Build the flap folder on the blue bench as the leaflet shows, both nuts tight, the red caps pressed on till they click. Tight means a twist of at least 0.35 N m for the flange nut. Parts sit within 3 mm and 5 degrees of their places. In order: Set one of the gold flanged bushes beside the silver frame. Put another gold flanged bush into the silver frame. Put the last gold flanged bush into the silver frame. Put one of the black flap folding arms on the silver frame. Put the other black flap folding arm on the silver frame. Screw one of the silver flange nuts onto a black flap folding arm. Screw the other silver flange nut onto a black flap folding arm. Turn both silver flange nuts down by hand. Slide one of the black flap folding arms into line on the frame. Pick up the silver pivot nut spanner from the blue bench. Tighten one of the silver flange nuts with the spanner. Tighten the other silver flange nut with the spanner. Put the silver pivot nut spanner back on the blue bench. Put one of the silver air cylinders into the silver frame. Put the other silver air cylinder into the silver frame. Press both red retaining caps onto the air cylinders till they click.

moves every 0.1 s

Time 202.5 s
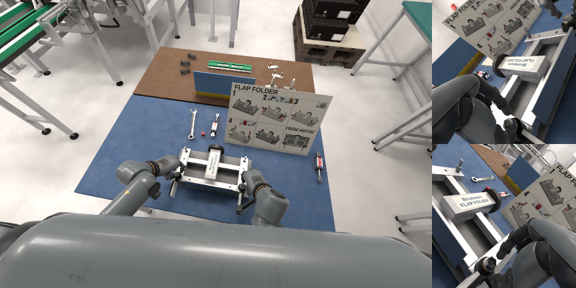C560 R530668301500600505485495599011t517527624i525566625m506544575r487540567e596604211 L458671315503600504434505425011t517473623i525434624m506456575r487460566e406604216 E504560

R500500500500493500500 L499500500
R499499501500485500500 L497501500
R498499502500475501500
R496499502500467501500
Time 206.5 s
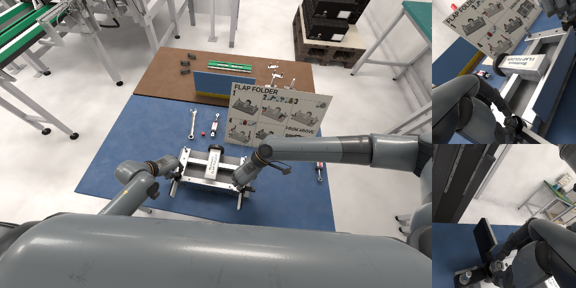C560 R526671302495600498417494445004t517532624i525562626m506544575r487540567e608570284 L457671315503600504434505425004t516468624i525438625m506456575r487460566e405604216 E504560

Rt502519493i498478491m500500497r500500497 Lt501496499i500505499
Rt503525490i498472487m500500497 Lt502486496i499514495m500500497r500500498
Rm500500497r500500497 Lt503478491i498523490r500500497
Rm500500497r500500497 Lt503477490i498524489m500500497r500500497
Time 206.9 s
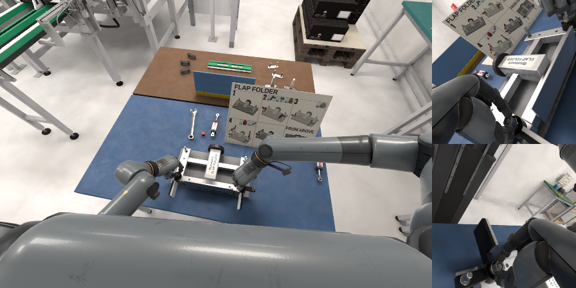C560 R526671302495600498416494445001t513534623i525559625m506544571r487540563e608570284 L457671315503600504434505425001t515465623i525439624m506456572r487460564e405604216 E504560

R500500501500503500500t507523491m500500497r500500497 L500500501500503500500t504476491i498525489m500500497r500500497
R500500502500518500500m500500497r500500497 L501500502501518500500i498524489m500500497r500500497
R502500502501534500500 L501500502501533500500t507477491m500500497r500500497e453475549
R502500502501537500500m500500497r500501497 L499500502500536500500t508476490i498522490m500500497r500500497
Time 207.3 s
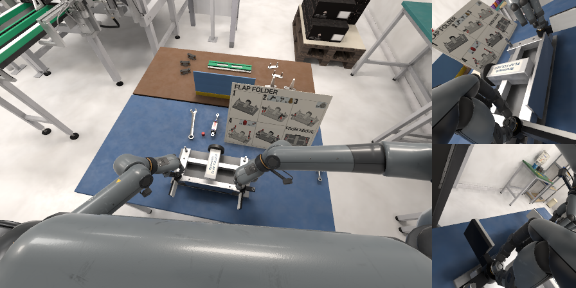C560 R526671302495600500403495476000t513535623i525559625m506544568r487540560e612569280 L458671315504600504413506450000t513465623i525441624m506456568r487460560e395598227 E504560

R501500502500534501500 L499500502499532500500e473479548
R501500501500532501500t509523491m500500497r500501498e517522454 L500500502499530500500m500500497r500499498
R501500500501532501500 L501500502500532500500
R501500500501533500500 L501500501500533500500
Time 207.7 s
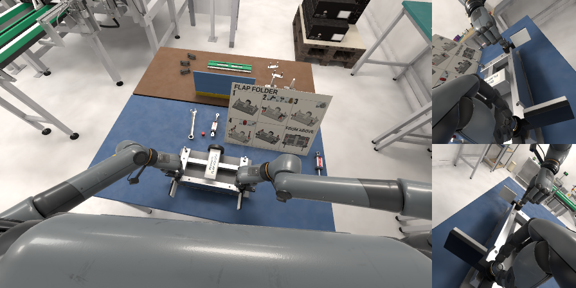C560 R526670302493600501403493523001t513534623i525558625m506544564r487542557e618576262 L458671315505600501400505495000t514465623i525441624m506456565r487459558e386591246 E504560

R501500500501535500500t509524490m500501499r500501499 L501500501500534500500t508476491i498523489m500499498r500499499
R501500500501537500500 L501500501500535500500
R501500499501540500500e467546417 L501500501500538500500
R501500499501543500500 L502500501499541500500
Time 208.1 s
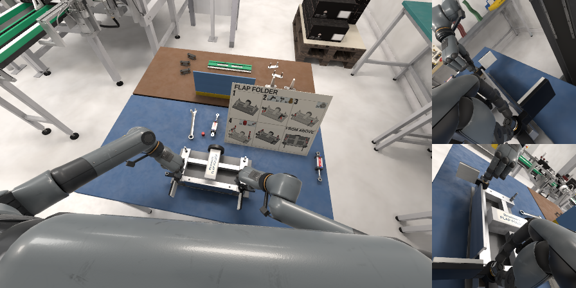C560 R526670302494600504431493572001t513534623i524558625m506545564r486543556e611594230 L458671315505600499412505547001t515466623i525440624m506455563r487458557e389592261 E504560

R501500498501544499500t510525490 L502500500499542500500
R501500498500545499500 L501500500500543500500
R501500498500540499500 L501500500500538500500
R501500498500523499500 L501500500500522501500
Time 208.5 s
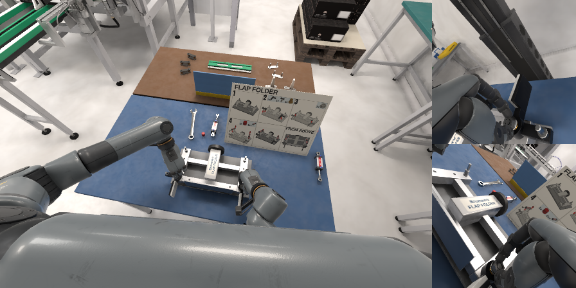C560 R527670302498600506483493598001t514534623i525559625m506545564r486543556e583608202 L459671315503600496451505587001t515465623i525440624m506455563r487458557e397593275 E504560

R501500499500508499500
hold
hold
Rt506517495i499483493 Lt506484495i499516494r500499499
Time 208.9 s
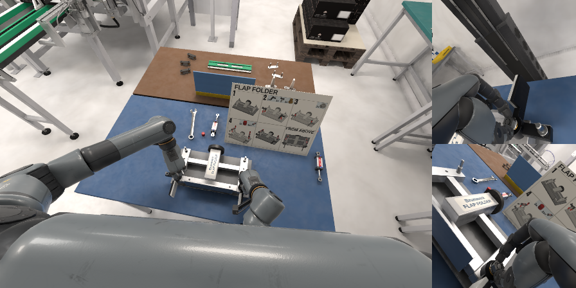C560 R527670302498600507486493599001t515533623i525559625m506545564r486543556e578608200 L459671315502600496453505588001t514465623i525440624m506455563r487458557e398593277 E504560

Rt501504499i500496499 Lt501496499i499504499r500499500
Rt500499500i500501500 Lt500501500i500499500r500501500
R500500499t500499500 Lt500501500i500499500r500501501
Rt500498500i500501500 Lt500502500i500499500
Rt500497500i500501500 Lt500502500i500498500
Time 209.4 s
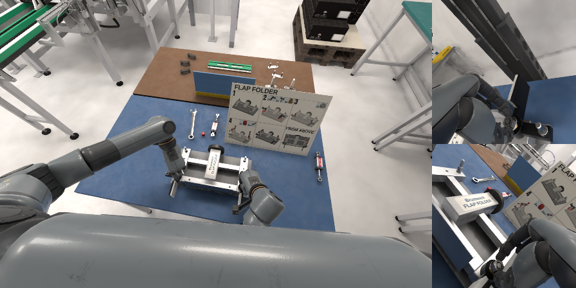C560 R527670302498600507486493599004t515532623i525562625m506545564r486543556e578608200 L459671315502600496453505588004t514467623i525438625m506455563r487458557e398593277 E504560

Rt500496500i500503499m500499503r500499502 Lt500504500i500497500
Rt501497500i500503499m500499507r500498506 Lt500503500i500497499
Rm500498507r500497507 Lt501503500i500499500m500501504r500501503
Rt502499500m500500506r500499506 Lt502502500m500501507r500501505
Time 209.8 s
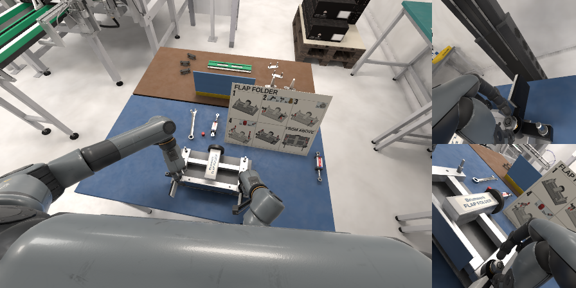C560 R527670302498600506486493599009t515528623i525565625m506544570r487540562e578608200 L459671315502600496453505588010t514471623i525435624m506456564r487459558e398593277 E504560

R500500500500493500500m500500504r500500504 L500500500500494500500t502501500m500501507r500501506
R499500502500473500500m500501503r500501503e551490530 L499500500500475500500m500500506r500501505
R498500503500456500500m500500502r500500502 L499500500500458500500t501500500m500500504r500500504
R500500502500451500500 L499500501500453500500m500500503
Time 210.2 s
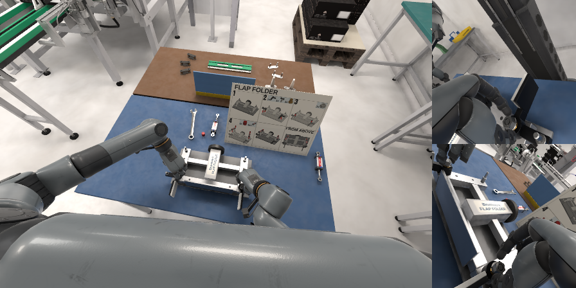C560 R526671302497600506452493587010t517528623i525565625m506544574r487540566e597604212 L459671315503600497426504567010t516472623i525435625m506456573r487460565e394593269 E504560

R501500501499452501500 L498500501500455500500
R502500501499456501500e546456579 L497500501500458499500
R501499502499460500500e527461569 L497500500501461499500
R498499501499461501500e513463569 L498500499501463500500
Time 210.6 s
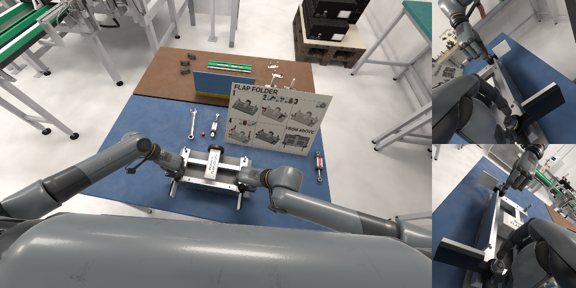C560 R526671302495600504408494539010t517527623i525565625m506544575r487540567e616587243 L458671315505600500401505511010t516472623i525435625m506457574r487459566e387591253 E504560

R499499501499461501500 L498500499501463500500e498502459
R501500501499461500500 L499499499501462499500
R501499501499458499500e485480554 L500500499500459500500e518518445
R498498500498452500500 L501500499500455500500
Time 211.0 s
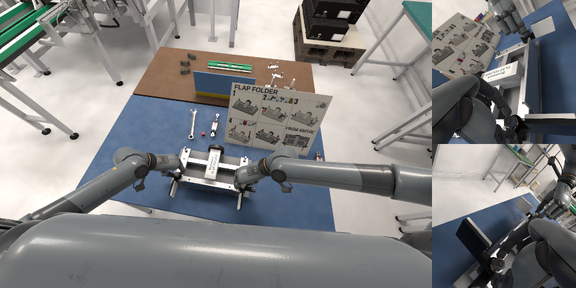C560 R527671302494600501402495481010t517527623i525566625m506544575r487540567e615575270 L457671315504600502411504455010t517472623i525435625m506457574r487459566e390595234 E504560

R496498498498457501500i500499500 L500499498501460500500
R497498499499477501500i500498500 L498499498502478501500
R499499499499493500500i500499500 L499499499501493501500
hold
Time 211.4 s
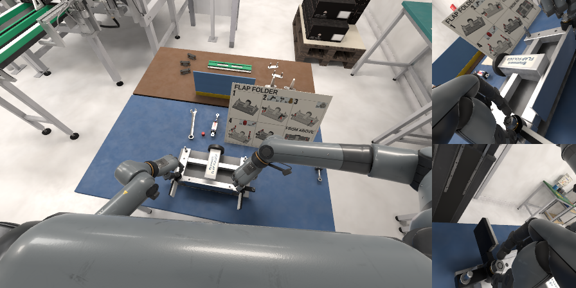C560 R526671302494600498417494445010t517527623i525565625m506544575r487540567e609576279 L457671315503600504433505426010t517472623i525435625m506457574r487459566e402602218 E504560

R499500501
Rt500503500i500496500 Lt500496500i499505500
hold
Rt500503500i500496500 Li499505500
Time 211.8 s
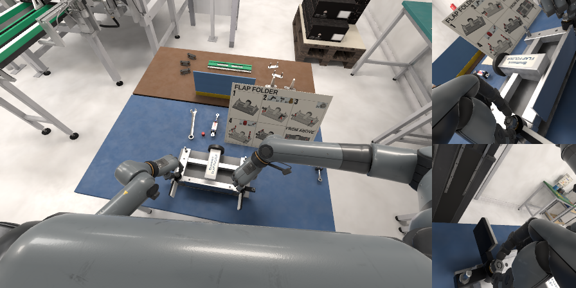C560 R526671302494600498417494445007t517529623i525563625m506544575r487540567e609576278 L457671315503600504433505426006t517470623i525437625m506457574r487459566e403602218 E504560

Rt500503501i500501500 Lt500497500i500500499
Ri500501500 Lt500497500
Rt500504500 Lt500499500
Rt500504499i499495499 L500500500t501494498i499511497r500500499
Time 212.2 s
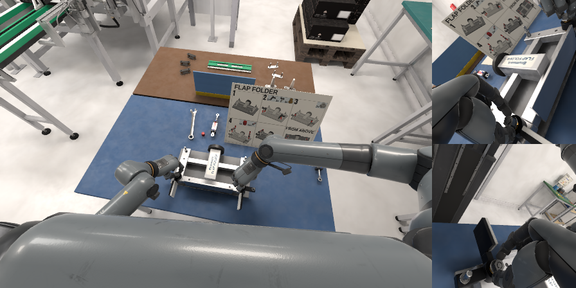C560 R526671302494600498417494445004t517532624i525563625m506544575r487540567e609576279 L457671315503600504433505426004t516468623i525437625m506457574r487459566e402602218 E504560

Rt501513495i499485495m500500498r500500498 Lt502485494i498520493m500500497r500500497
Rt502522492i498477491m500500497r500500497 Lt503477491i498527489
Rt503524490i498476489m500500497r500500497 Li498525489m500500497r500500497
R500500500500509500500i498476489m500500497r500500497 L500500500500508500500m500500497r500500497
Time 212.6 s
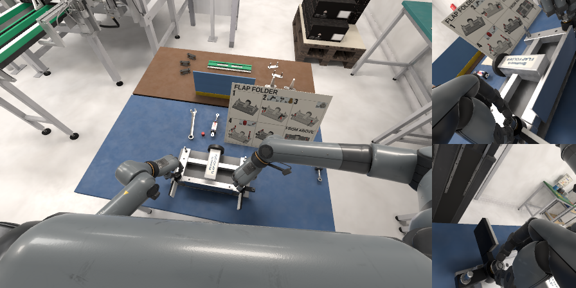C560 R526671302494600498416494446001t515535623i525560624m506544571r487540563e609576279 L457671315503600504432505427001t514466622i525441624m506456571r487459563e402602218 E504560

R500500501500526499500t505524491m500500497r500500497 L501500501500525500500t506477491m500500497e464481538
R501500501501537499500t507523491i498476489m500500497r500500497 L500500502500536500500m500500497r500500497
R501500502501539500500m500500497r500500497 L499500502500538500500
R501500501500538501500 L499500502500536500500t508476491i498522490m500500497r500499497e479478552
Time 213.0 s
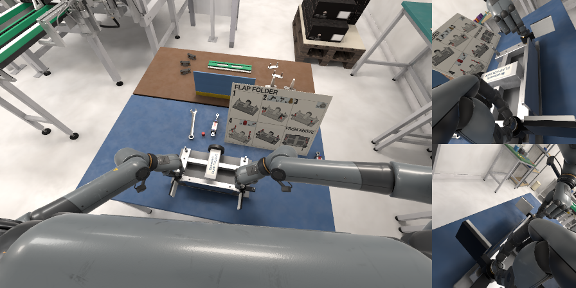C560 R526671302495600500401495489000t514535623i525560624m506544568r487540560e616574269 L458671315504600503408505462001t513466622i525442624m506456568r487459560e387592238 E504560

R501500500500537501500m500500497r500501498 L500500502499536500500
R500500500501537501500e502536433 L500500502499536500500t508477491m500500497r500499498
R500500500501538500500 L500500502500537500500
R500500500501541500500t508524490m500501498r500501498 L500500501500539499500
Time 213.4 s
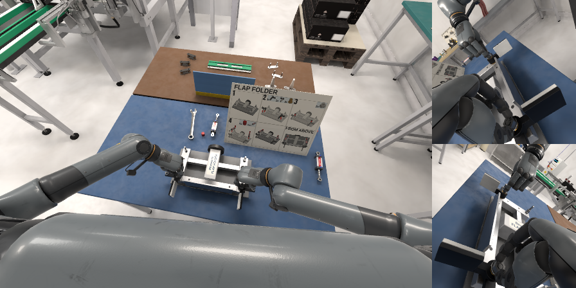C560 R526671302494600503414493550001t513534623i525559624m506544565r487541558e616587243 L458671315504600500403504522001t514467623i525441624m506456564r487458557e386589256 E504560

R500500500501543500500 L501500501499541500500m500499499r500499499
R500500499501544499500 L501500501499542500500
R501500499501545499500 L501500501500543500500
R501500499500546499500e419526437 L501500500500544500500
